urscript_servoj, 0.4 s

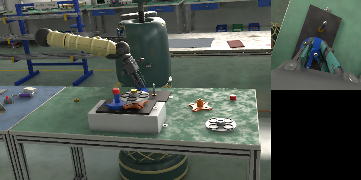R joints 125 54 63 133 106 56 2, 558 -100 76, 12 36 -93, 94 -33 0, 23. Torso joints 506. Base. Camera 2404 -278 721, -94 7 -34, 11 99 -9
servoj([2.1868, 0.9382, 1.1038, 2.3128, 1.8564, 0.9860, 0.0294])
rq_move(202)
set_torso([0.506])
set_base([0.000, 0.000, 0.0000])

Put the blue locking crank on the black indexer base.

servoj([2.1650, 0.9361, 1.0827, 2.3197, 1.8187, 0.9606, 0.0368])
rq_move(255)
